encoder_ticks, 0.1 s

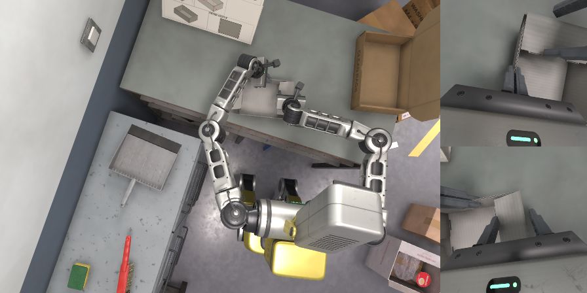R joints 90 5 -99 84 -125 81 83, 539 36 75, 58 -7 -81, 2 -99 10, 63. L joints 75 25 -69 51 -81 78 -69, 597 121 53, 3 -53 -85, -100 -1 -3, 2. Torso joints 395. Base. Camera 197 297 1256, 7 0 -100, 11 -99 1
3073,2101,926,3009,620,2970,2987,63,2903,2330,1258,2633,1131,2938,1267,2,395,0,0,2048

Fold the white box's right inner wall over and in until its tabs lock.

3061,2098,910,3003,612,2970,2986,63,2898,2327,1256,2629,1130,2932,1266,0,394,0,0,2048
